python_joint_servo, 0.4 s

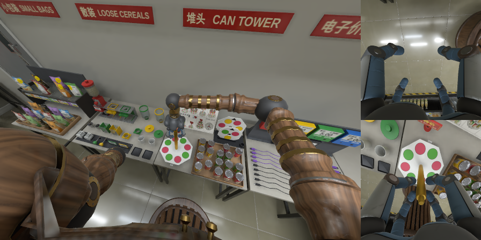R joints 7 81 -99 97 80 -83 -152, 554 158 250, 0 0 -100, -44 -90 1, 42, tips 0 -30 179, 31 0 179, 0 31 179, -30 0 179. L joints 33 37 88 94 -37 -94 6, 79 782 27, 0 0 -100, 64 -77 0, 120, tips 0 70 179, 69 0 179, 0 -69 179, -69 0 179. Torso joints 453. Base. Camera 111 22 934, 63 15 -76, 23 -97 0
right.servo_j([0.119, 1.418, -1.725, 1.698, 1.397, -1.442, -2.652])
right.gripper.move(0.042)
right.move_thumb(0.000, -0.030, 0.179)
right.move_index(0.031, 0.000, 0.179)
right.move_middle(0.000, 0.031, 0.179)
right.move_ring(-0.030, 0.000, 0.179)
left.servo_j([0.571, 0.644, 1.537, 1.638, -0.645, -1.647, 0.113])
left.gripper.move(0.120)
left.move_thumb(0.000, 0.070, 0.179)
left.move_index(0.069, 0.000, 0.179)
left.move_middle(0.000, -0.069, 0.179)
left.move_ring(-0.069, 0.000, 0.179)
torso.move(0.453)
base.move(0.000, 0.000, 0.000)

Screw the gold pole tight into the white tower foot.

right.servo_j([0.118, 1.418, -1.725, 1.697, 1.397, -1.443, -2.648])
right.gripper.move(0.028)
right.move_thumb(0.000, -0.021, 0.179)
right.move_index(0.022, 0.000, 0.179)
right.move_middle(0.000, 0.022, 0.179)
right.move_ring(-0.021, 0.000, 0.179)
left.gripper.move(0.121)
left.move_index(0.070, 0.000, 0.179)
left.move_middle(0.000, -0.070, 0.179)
left.move_ring(-0.070, 0.000, 0.179)
